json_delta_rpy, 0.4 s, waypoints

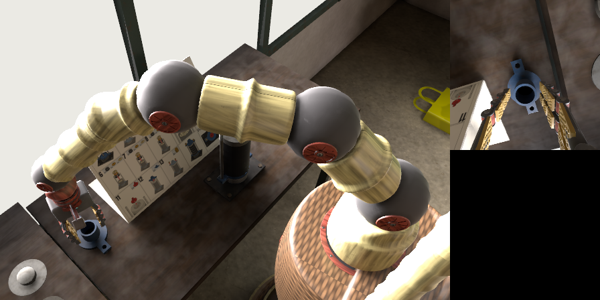R 661 279 50, 0 0 -100, 40 91 0, 63. Base. Camera 82 470 1060, 33 -49 -81, -84 -55 -1

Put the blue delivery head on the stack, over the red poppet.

{"arm": {"position": {"x": -0.5, "y": 0.6, "z": 0.5}, "rotation": {"roll": -0.4, "pitch": 0.4, "yaw": 0.2}, "grip": 0.16}, "base": {"forward": 0.2, "left": 0.6, "turn_left": 0.0}}
